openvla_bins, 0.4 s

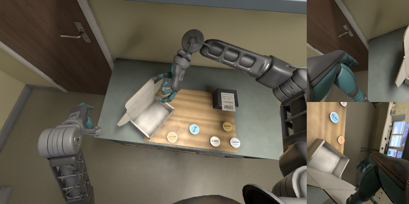R 25 -56 576, -78 27 57, 32 95 -2, 81, tips 15 -2 124, 24 95 125, 6 94 125, -10 40 66. L -253 76 553, 0 37 93, 36 87 -35, 96, tips 15 12 123, 21 -106 124, 4 -106 125, -13 -107 122. Base. Camera 815, 0 -37 -93

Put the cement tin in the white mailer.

197 165 152 85 167 193 198 128 129 128 128 128 128 128 126 128 128 128 129 128 128 128 128 128 128 255 128 128 128 128 128 128 128 128 128 128 128 128 128 128 128
